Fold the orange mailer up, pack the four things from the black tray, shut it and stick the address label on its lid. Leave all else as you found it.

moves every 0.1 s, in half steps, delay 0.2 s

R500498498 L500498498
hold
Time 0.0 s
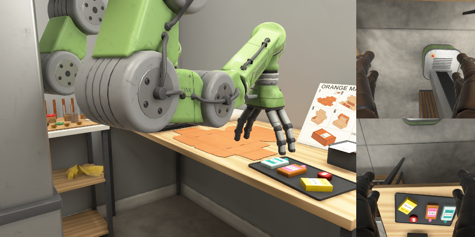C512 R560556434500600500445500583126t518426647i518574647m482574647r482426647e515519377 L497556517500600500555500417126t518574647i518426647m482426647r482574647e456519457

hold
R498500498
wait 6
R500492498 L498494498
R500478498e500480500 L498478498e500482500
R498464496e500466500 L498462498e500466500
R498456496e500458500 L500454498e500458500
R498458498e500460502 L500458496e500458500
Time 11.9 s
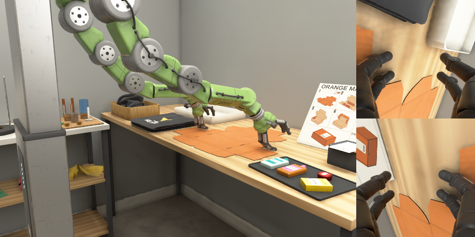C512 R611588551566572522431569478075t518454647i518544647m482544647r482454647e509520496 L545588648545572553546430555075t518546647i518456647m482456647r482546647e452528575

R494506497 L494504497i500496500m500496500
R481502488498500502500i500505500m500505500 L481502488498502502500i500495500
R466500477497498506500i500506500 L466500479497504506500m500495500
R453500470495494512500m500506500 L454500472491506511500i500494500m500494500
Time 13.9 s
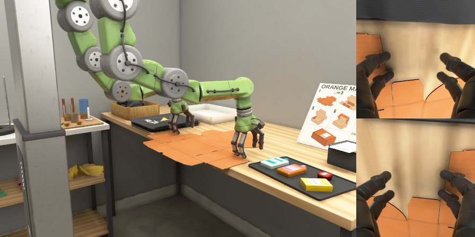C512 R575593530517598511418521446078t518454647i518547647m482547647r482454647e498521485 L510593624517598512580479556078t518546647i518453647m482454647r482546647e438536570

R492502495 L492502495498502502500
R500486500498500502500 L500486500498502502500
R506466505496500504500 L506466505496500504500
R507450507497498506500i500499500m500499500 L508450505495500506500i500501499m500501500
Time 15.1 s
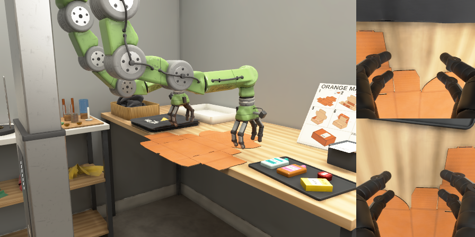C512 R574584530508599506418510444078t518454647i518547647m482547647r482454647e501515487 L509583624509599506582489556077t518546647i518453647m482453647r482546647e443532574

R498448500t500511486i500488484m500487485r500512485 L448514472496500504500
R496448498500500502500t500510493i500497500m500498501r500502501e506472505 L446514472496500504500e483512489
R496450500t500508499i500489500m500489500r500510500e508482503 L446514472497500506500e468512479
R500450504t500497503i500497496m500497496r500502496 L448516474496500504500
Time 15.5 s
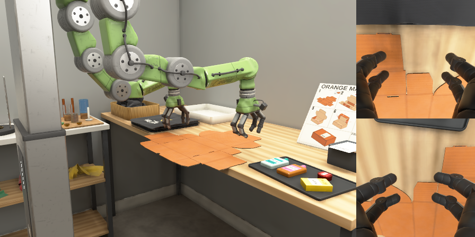C512 R574575530508599506418511444052t518466634i518534634m482533634r482468634e501513487 L501586619506600504583493556095t518556647i518445647m482444647r482555647e437535570

R501452508498500502500t500496498i500499493m500500493r500500493 L448518472496500504500
R501450512t500499495i500503494m500503495r500497495 L450516474497500506500
R501452516500500502500t500505494i500496496m500497496r500504496 L450516476
R502454520t500511495i500486494m500486494r500514494 L456518478496500504500
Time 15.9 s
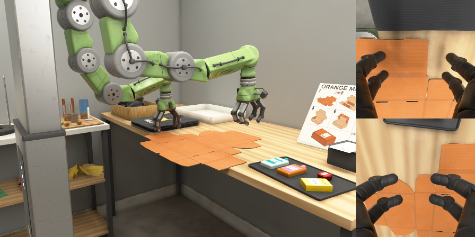C512 R574564531507600506418509444048t518467634i518530632m482530632r482470632e503509488 L489590613503600502583497556095t518556647i518445647m482444647r482556647e429539565

R502454524t500500501i500499500m500499500r500501500e516458519 L473522484e489506493
R502458528500500502500t500498501i500504502m500504502r500496502 L487526493
R503462534t500495501i500508503m500508503r500492503 L496526498
R503466536500500502500 L496526498502500500500
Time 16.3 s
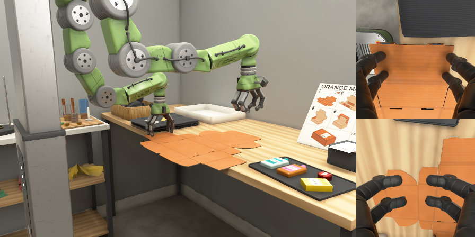C512 R575554536507600506418509444036t518473630i518524629m482524629r482476628e505502491 L482594610500600500583500556095t518556647i518445647m482444647r482556647e423541560

R505468538 L494526497509500491500m500502500
R505468540500500502500 L492524495519500482500r500502500
R505468542 L491522493524498476500m500504501r500503500
R505468542e518484527 L491522493526498474500i500503502m500505502r500504500e457516461
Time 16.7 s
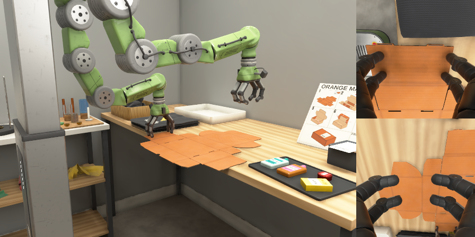C512 R576547544505600506417508444045t518469630i518530631m482530631r482470630e509495496 L482595610505600504583494556098t518556647i518442646m482441645r482554647e422542559

R506472544e518486529 L492522495526498474500i500504502e461514467
R508480544502500502500 L492522495528498474500m500506503r500505500e427514440
R507506534 L494524497530496471500m500507503r500505500
R504532522 L496524498530496471500i500504501m500507504r500505500
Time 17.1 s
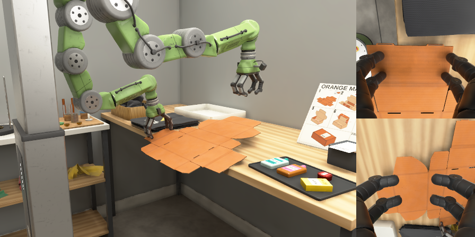C512 R577540552504600506417507444045t518469630i518530631m482530631r482470630e513490503 L481593609521596520579472554098t518556647i518442646m482441645r482554646e411545550

R503528512 L498524500530494473500
L502524502528494476500i500501500
L504526506521496482500i500499499m500507504
R504504506 Li500498499r500504501
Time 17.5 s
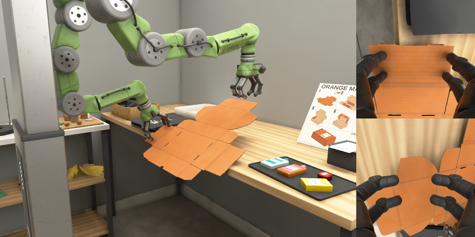C512 R577544556504600507417507444045t518469630i518530631m482530631r482470630e515490505 L479592608537585537571449548094t518556647i518446648m482443645r482556646e398546539

Lm500506504
hold
Lr500502501
hold
R507506507
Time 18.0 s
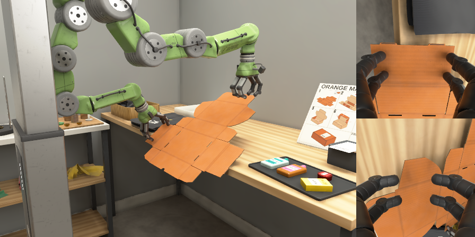C512 R577544555504600507417507444045t518469630i518530631m482530631r482470630e515491505 L479591607541582540568443546096t518556647i518444647m482444647r482557647e393545536

R509508509 Lm500505503
R511510511 Lr500502500
R511508511
R509506509
Lr500502500
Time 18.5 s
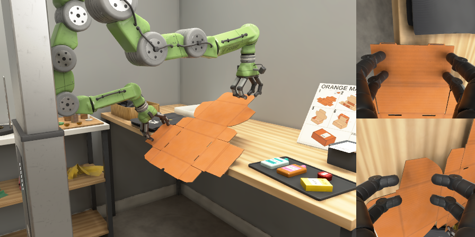C512 R577544556504600507417507444045t518469630i518530631m482530631r482470630e515490506 L479591607541582540568443546096t518556647i518444647m482444647r482557647e393545536

hold
hold
R515534511
R524560518 Lr500501501
R528566520
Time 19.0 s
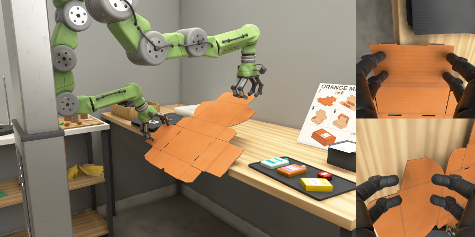C512 R578545556504600507417507444045t518469630i518530631m482530631r482470630e516490506 L479591607541582540568443546096t518556647i518444647m482444647r482557646e393545536

R526560520
R517556515 Lm500505502
R507550507
R492542497
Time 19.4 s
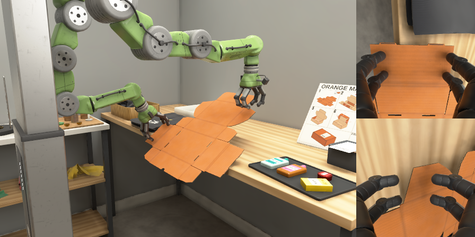C512 R582557559503600507417507444045t518469630i518530631m482530631r482470630e520491509 L479591607541582540568443546096t518556647i518444647m482444647r482556647e393545536

R475530486
R464512479500500502500
R462494477502500504500
R464472477504500506500 Lr500501500
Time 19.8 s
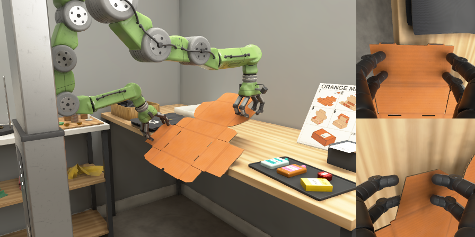C512 R579564557504600507417507444045t518469630i518530631m482530631r482470630e517498507 L479591607541582540568443546096t518556647i518444647m482443646r482556647e393545536

R466458479504500506500
R466454481507500507500
R468456483505500508500 Lm500506503
R483474491502500506500
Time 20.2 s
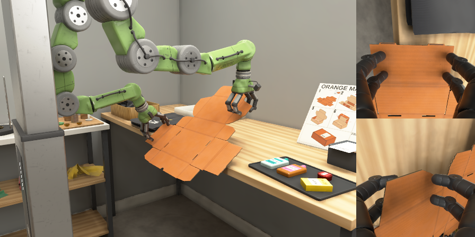C512 R570558551502599511417508445045t518469630i518530631m482530631r482469631e509504499 L479591607541582540569443545096t518556647i518444647m482444646r482556646e393545536

Rr500501500 Lr500501501
hold
hold
R487496493t500498501i500502501m500502501r500499501
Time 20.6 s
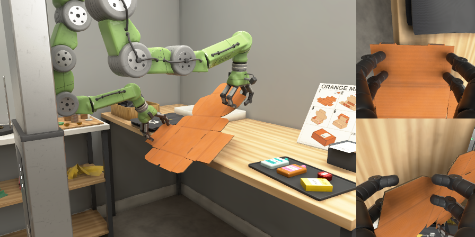C512 R565552548500599515417508445045t518469630i518530631m482530631r482469631e505504496 L479591607542581540568443545096t518556647i518444647m482444646r482557646e393545536

R468486481500500502500t500495506i500508508m500508508r500492509
R460484475502500502500t500490513i500513516m500513516r500484518
R460486475t500485514i500512512m500512512r500484515
R462490475500500504500t500483509i500516507m500516507r500480509e463498471 Lr500500502e500504504
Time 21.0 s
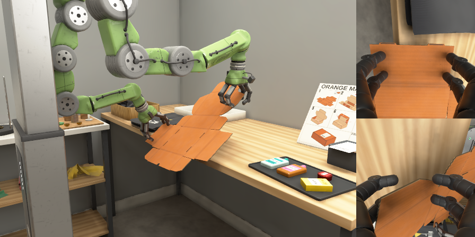C512 R562550545499599515417507445050t518467632i518533633m482533633r482466633e502505493 L479591607542582540569443545096t518556647i518444647m482443646r482556646e393545535

R462496477t500482503i500517502m500517502r500482502 Lm500506503
R462498477500498504500t500481500i500520501m500520501r500481499
R462500477500498504500t500484500i500519500m500519500r500483497
R462504479t500488501i500515500m500515500r500488497 L513530513
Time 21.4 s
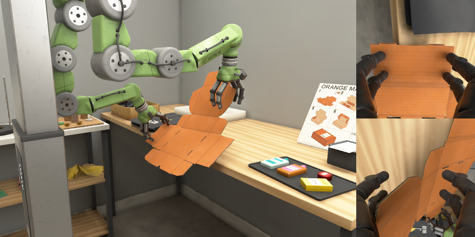C512 R552546539498598517416508446090t518447647i518553646m482553646r482437648e494506487 L479591607542581541569442544096t518556647i518444647m482444647r482556647e393545535

R464510481498498504500i500508500m500508500e468518477 Le504502506
R468518483t500494500r500501501e468522479 L513530513500494500500
R471526486498496504500t500497499r500504502e470522480 L513530513498494502500
R473530490498494502500r500507504e474526482 L515530513e505504508
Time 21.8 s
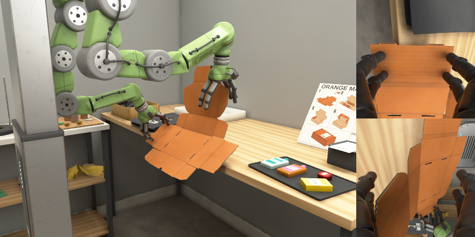C512 R543545532497598519416508446126t518429647i518574646m482574646r482417643e486509481 L479591607542581541569442544096t518556647i518444647m482444647r482556647e393545536

R475532490496492502500r500508504e475524484 L515530513500494502500r500499500e507500509
R477532490r500508504 L513530513498494502500
R481534492496494502500r500507503 L513532513498494502500
R486534495498492500500r500506502 L513532513495494508500m500507502
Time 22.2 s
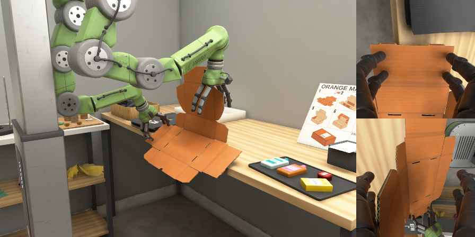C512 R536549528496598519418508443126t518426646i518574647m482574647r482421645e480514477 L479591607540583538571445545096t518556647i518444647m482444647r482556647e395545537

R490536497498492500500 L513532513491494513500
R492538499498494500500r500503500 L513532515487496515500
R494538500498494500500 L513534513487496515500
R492540501498494502500r500500499 L511534511487496515500
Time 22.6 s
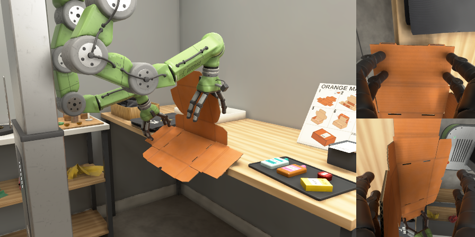C512 R532555525495598518421507439126t518426646i518574647m482574647r482428648e475517474 L479592608534588533574453548096t518556647i518444647m482444647r482557646e399546540

R492540499500494500500r500498499 L509534509487496515500r500499501
R492540499500492498500 L509536509485496517500
R492544499500492498500r500498499 L509536507484496519500
R492546501500492498500r500498499 L507536507484496521500
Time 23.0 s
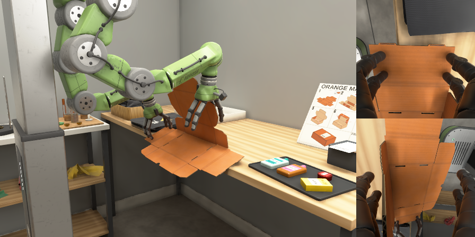C512 R530563524494598518424507436126t518426646i518574647m482574647r482429647e473521472 L481593609524595521580468551096t518556647i518444647m482444646r482556646e408545547

R494546500500492496500r500498499 L504536506484496521500
R494544500500492496500 L502536504484496521500
R490544499502492496500 L500536502486496519500
R486538497502494496500r500501501 L498532500493496513500m500508502r500499501
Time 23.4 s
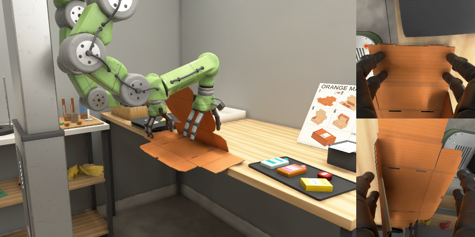C512 R528572523495598518428509431126t518426646i518574647m482574647r482425646e469525469 L482594609509599507583488554096t518556647i518444646m482443646r482556646e418543556

R481532494502496496500r500502502 Lm500509502
R481530494500498496500r500504502 Lm500510502r500501502
R486528497500498496500r500507503
R492520501r500509504 Li500501501m500510502
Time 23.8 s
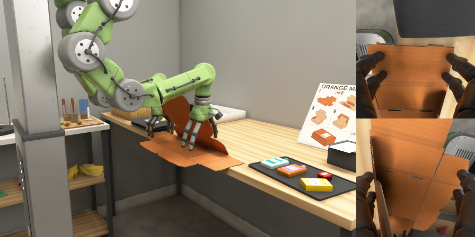C512 R525580522497598519431512428126t518426646i518574647m482574647r482421644e464529466 L482595610500600499584500555097t518556647i518443646m482442647r482555646e424541561

Rr500510504
R500510506r500512505 L496530498500496502500
Rr500513505
Rr500513505 Li500499500
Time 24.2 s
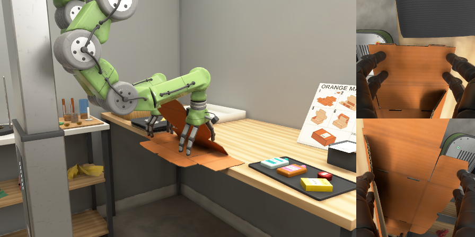C512 R523583520500598521432516428126t518426646i518574647m482574647r482420644e461530464 L482595610500600500584500555095t518556647i518445647m482444647r482556647e424541561

Rr500513505 Lm500509501
Rr500514505 Lr500499500
Rr500514505
Rr500514505
